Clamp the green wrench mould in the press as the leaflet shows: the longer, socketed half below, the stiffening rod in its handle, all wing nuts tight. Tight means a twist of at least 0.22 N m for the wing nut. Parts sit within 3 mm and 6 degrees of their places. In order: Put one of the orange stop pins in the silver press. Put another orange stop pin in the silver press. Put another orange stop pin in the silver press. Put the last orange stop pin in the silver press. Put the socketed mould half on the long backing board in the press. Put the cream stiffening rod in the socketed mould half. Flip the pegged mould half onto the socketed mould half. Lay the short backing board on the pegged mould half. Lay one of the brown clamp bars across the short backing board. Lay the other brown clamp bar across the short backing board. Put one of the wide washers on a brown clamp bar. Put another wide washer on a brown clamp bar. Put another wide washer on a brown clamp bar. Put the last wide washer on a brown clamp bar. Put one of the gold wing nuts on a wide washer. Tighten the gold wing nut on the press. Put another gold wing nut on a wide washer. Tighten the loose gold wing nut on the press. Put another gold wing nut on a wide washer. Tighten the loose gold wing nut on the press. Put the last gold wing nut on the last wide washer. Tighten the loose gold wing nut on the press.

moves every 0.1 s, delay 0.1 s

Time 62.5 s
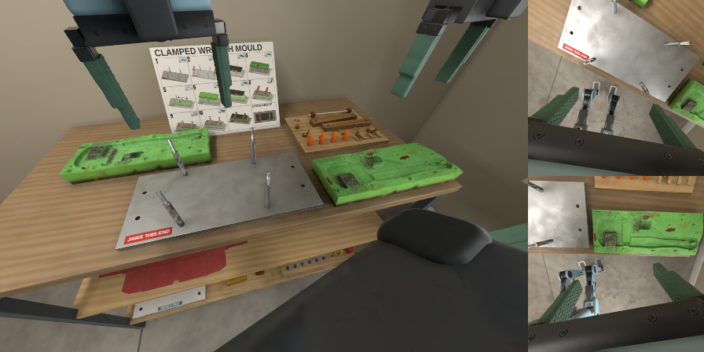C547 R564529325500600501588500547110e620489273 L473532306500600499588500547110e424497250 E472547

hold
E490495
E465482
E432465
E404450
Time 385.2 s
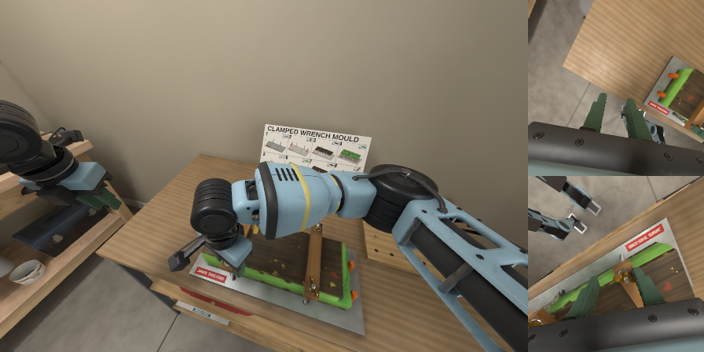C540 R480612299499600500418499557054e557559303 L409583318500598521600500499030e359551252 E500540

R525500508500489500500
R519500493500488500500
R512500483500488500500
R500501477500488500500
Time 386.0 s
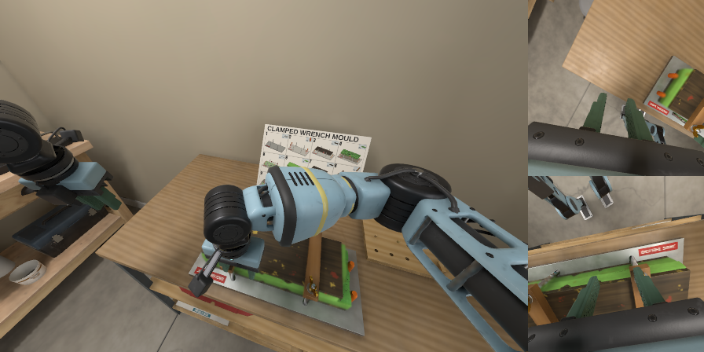C540 R484612294500600501403500525053e562559303 L409583318500598520600500499030e359551252 E500540

R490500523499489501500
R489503519500493501500
R486506510501498500470
R490506502
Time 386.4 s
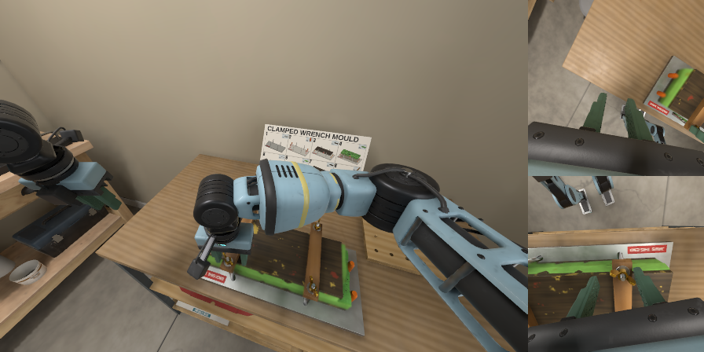C540 R479613301500600500401500511054e557559303 L409583318500598520600500499030e359551251 E500540

hold
R500500500
hold
R500500500500500501477
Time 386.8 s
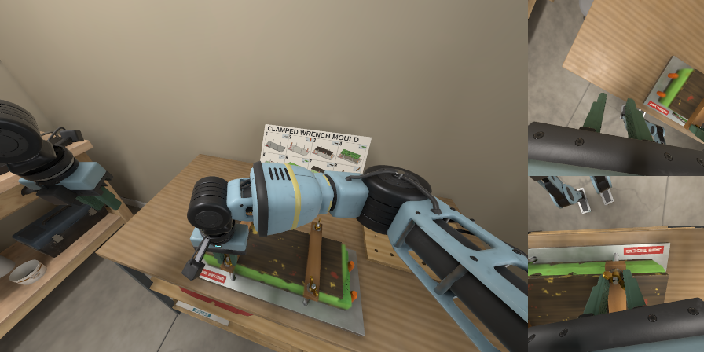C540 R477614301500600500401500511024e554560303 L409583318500598521600500499030e359551252 E500540

hold
hold
hold
R500500501500504500500
R500500501500523500500e500499500
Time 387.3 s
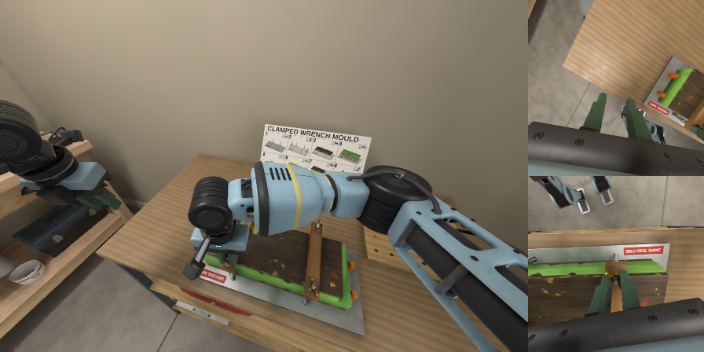C540 R477614301499600500401499511015e554560303 L409583318500598521600500499030e359551251 E500540

R500500501500543500500
R500500501500552500500
R500500501500553500500
R500500501500553500500e499503499
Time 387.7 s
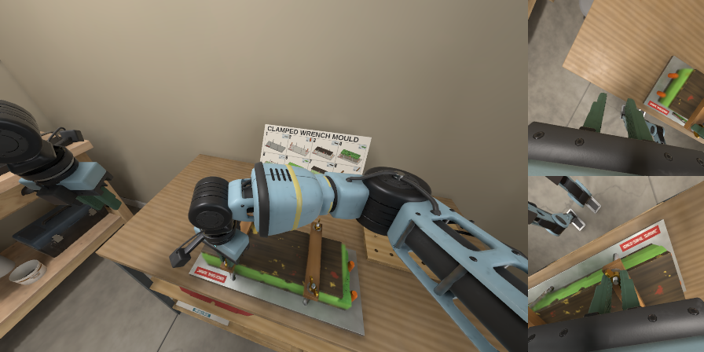C540 R477614301499600500421499561015e555561303 L409583318500598521600500499030e359551252 E500540

R499500501500553500500
R499500501500554500500
R499500501500554500500
R499500501500553500500e499505499
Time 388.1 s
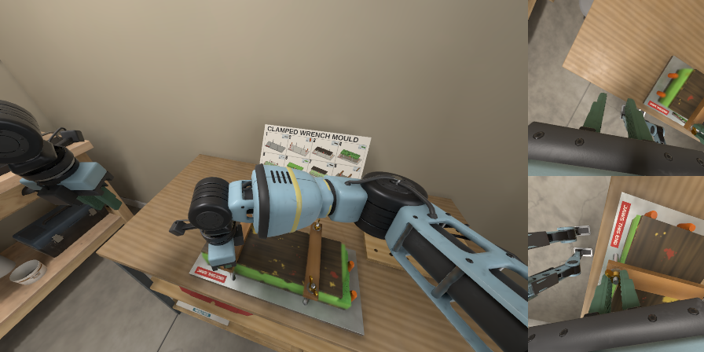C540 R477614301500600500500500600015e554564302 L409583318500598521600500499030e359551252 E500540

R499500501500553500500
R499500501500554500500
R499499501500550500500
R499499501500531500500
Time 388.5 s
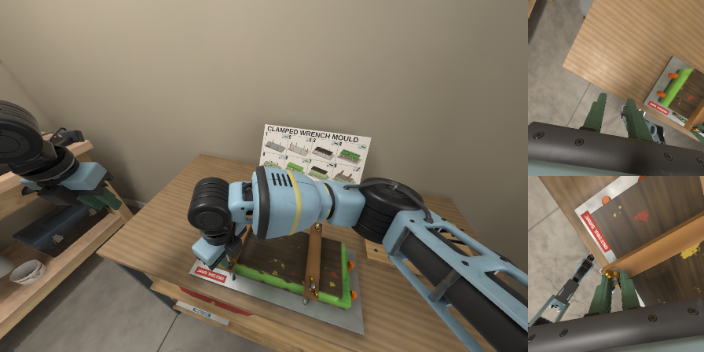C540 R477614301500600500565500576015e554567302 L409583318500598521600500499030e359551252 E500540

hold
R499499501500502500500
hold
R499499501500503500500
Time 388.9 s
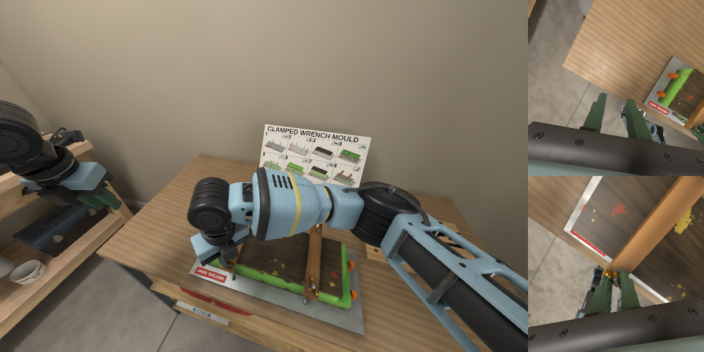C540 R477614301500600500583500555015e554568301 L409583318500598521600500499030e359551252 E500540

R499499501500519500500e500500501
R499499501500537500500
R499499501500545500500
R499499501500543500500
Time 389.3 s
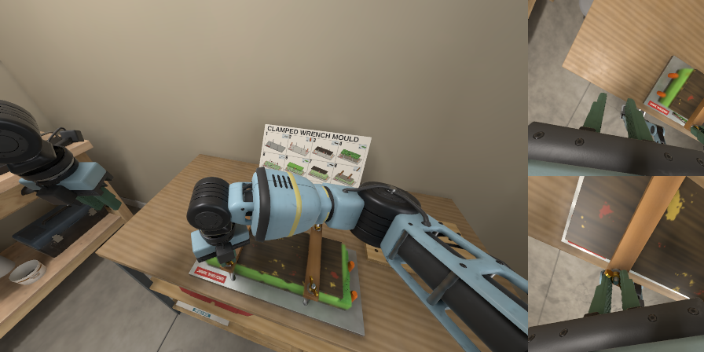C540 R477614301500600500596500529015e554568301 L409583318500598520600500499030e359551251 E500540

R499499501500527501500
R499499501500511500500
R499499501500504500500
hold
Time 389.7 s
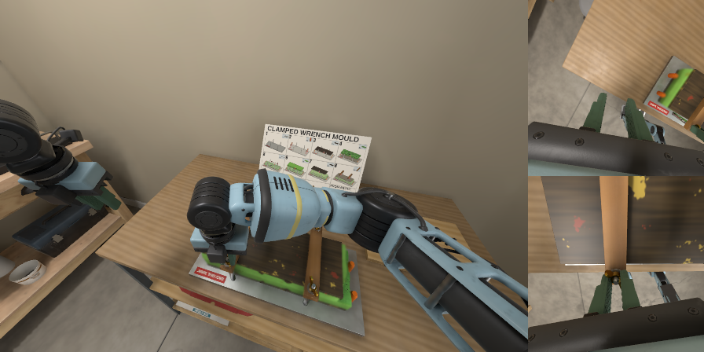C540 R477614301500600500600500491015e553571300 L409583318500598521600500499030e359551251 E500540

R499499501500502500515
hold
hold
hold
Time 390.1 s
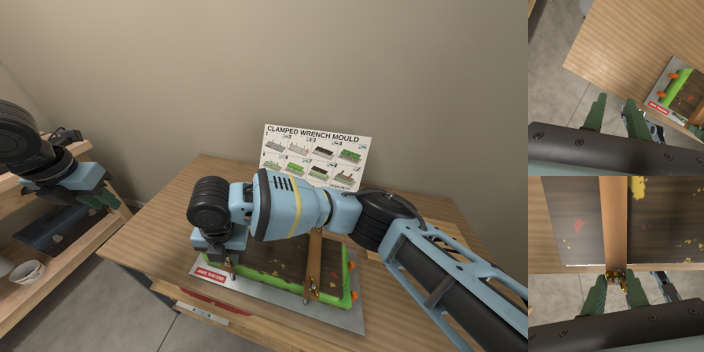C540 R477614301500600500599500489030e553571300 L409583318500598521600500499030e359551251 E500540

R500499500
R500494500
R500488500e501489502
R500478500e501475505
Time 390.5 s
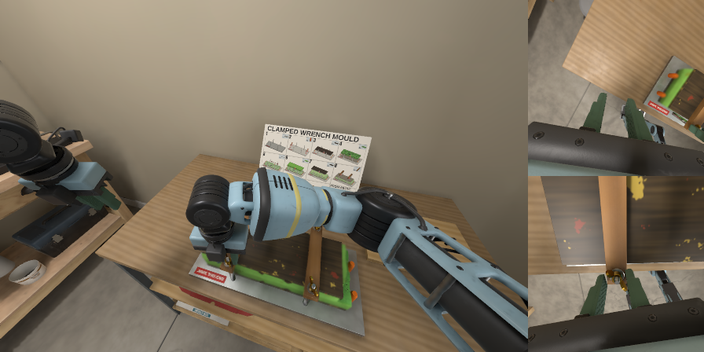C540 R477613301500600500599500489030e553570300 L409583318500598520600500499030e359551251 E500540

R502470500500500500520e502470506
R508469499e508473505
R517471498e516472505
R530472496e529472504
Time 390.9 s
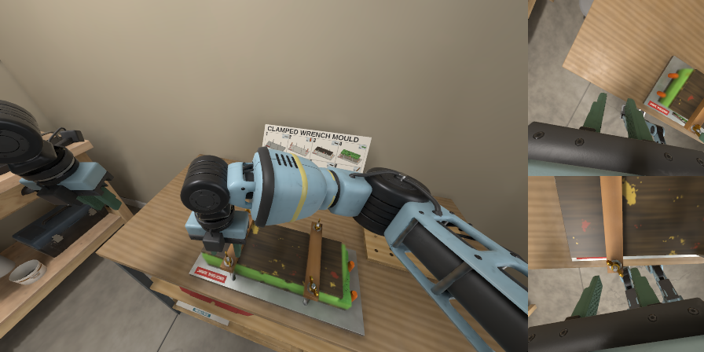C540 R480600301500600500599500489050e557556303 L409583318501598521600500499030e359551252 E500540

R541472495e540470502
R546470494e545472498
R548470493e546472494
R543472494e543472491
